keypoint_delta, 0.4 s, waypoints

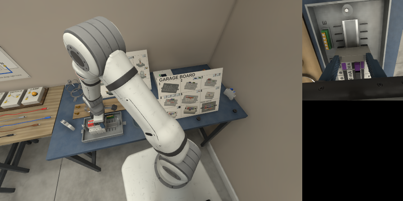R -292 687 358, -8 100 -2, 22 0 -98, 54. Base. Head -19 53. Camera 758, 0 80 60, 100 0 0

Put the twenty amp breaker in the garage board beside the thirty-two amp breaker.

R500498501500501498500499498
